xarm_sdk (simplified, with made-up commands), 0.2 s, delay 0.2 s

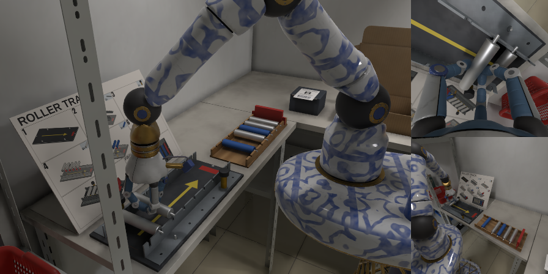R 499 221 58, 5 -1 -100, 25 97 0, 15, tips 0 -25 146, 6 9 141, -6 9 141. Base. Camera 186 778 562, 26 -85 -46, -96 -29 -2
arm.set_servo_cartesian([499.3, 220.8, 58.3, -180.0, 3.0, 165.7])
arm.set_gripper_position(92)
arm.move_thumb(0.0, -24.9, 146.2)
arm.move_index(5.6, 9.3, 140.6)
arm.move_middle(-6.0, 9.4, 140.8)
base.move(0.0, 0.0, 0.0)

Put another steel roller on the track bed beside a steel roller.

arm.set_servo_cartesian([497.8, 221.4, 45.5, -179.9, 0.7, 165.3])
arm.set_gripper_position(0)
arm.move_thumb(0.0, -0.5, 134.5)
arm.move_index(-7.3, -4.7, 130.0)
arm.move_middle(7.3, -3.6, 130.4)
base.move(-0.1, -0.1, 0.0)
